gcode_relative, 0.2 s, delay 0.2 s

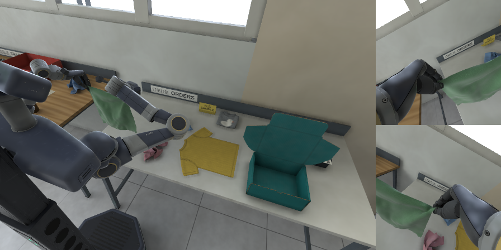R 493 -55 346, 23 26 -94, 97 0 24, 0, tips 15 40 126, 21 51 126, 3 50 126, -13 47 121, -28 49 110. L 492 210 346, 23 -26 -94, -97 0 -24, 0, tips 15 -41 125, 22 -52 126, 4 -48 125, -13 -47 122, -28 -49 110. Base. Camera -229 -618 923, 72 23 -66, 33 -94 4

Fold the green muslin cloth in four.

T1 G91 G1 X-0.8 Y8.7 Z-11.0 A-0.1 B0.3 C0.0 S0.0
T2 G91 G1 X-1.0 Y9.4 Z-10.8 A-0.3 B1.0 C0.0 S0.0
